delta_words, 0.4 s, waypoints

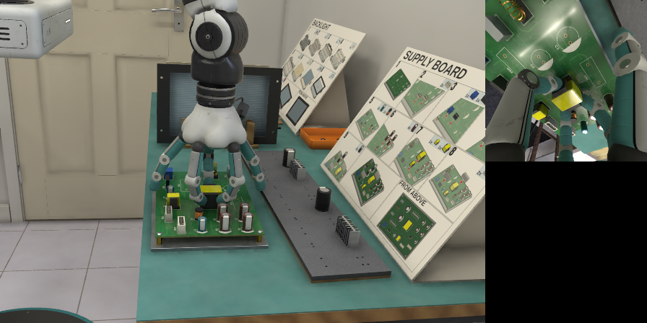R -31 333 712, -1 100 -1, 17 -1 -99, 35, tips 0 -23 145, 90 -29 145, 16 22 145, -16 21 145, -89 -29 145. Base. Camera 376, 2 36 93, 100 -7 0

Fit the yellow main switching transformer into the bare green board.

R left 1 down 9 away 1 tipaway 0 close 16t500524484i499500500m487481488r515481487l499500500
